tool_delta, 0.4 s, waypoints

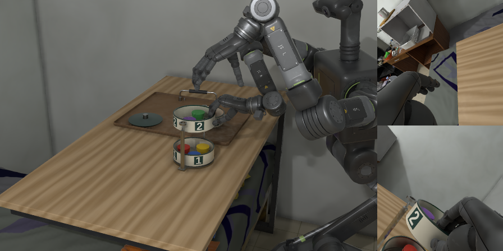R 89 657 1520, -61 76 21, -72 -64 26, 3, tips 15 36 124, 20 56 126, 4 52 125, -13 55 121, -27 65 110. L 83 409 1191, 0 100 0, 100 0 8, 96, tips 15 12 123, 21 -106 124, 4 -106 125, -13 -107 122, -28 -104 102. Base. Camera 832, 0 41 91, 100 -1 0

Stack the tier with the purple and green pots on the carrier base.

R500494507499500500497t501518494i500488496m500497499r501497499l500500500 L500500500500500500500 B500500500
